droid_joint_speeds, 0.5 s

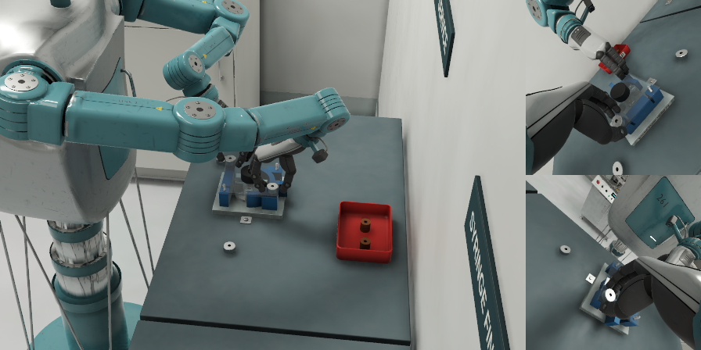R joints 85 -3 -90 38 111 -107 -131, 472 -43 73, 0 1 -100, -99 10 0, 28, tips 15 25 124, 24 68 125, 7 68 125. L joints 72 27 -90 133 30 -97 90, 368 45 74, 0 0 -100, -98 18 0, 28, tips 15 -25 124, 24 -68 126, 7 -68 125. Torso joints 343. Base. Camera 600 -1296 1062, -9 79 -61, 99 12 0

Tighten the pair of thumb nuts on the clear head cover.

[-0.01, -0.01, 0.01, -0.03, 0.00, 0.01, 0.01, 0.83, 0.000, 0.011, 0.000, 0.000, -0.013, 0.000, 0.000, -0.010, 0.000, 0.00, 0.02, -0.01, 0.01, -0.02, 0.04, -0.02, 0.82, -0.001, -0.010, 0.000, 0.000, 0.014, 0.000, 0.000, 0.008, 0.000, 0.000, 0.000, 0.000, 0.000]
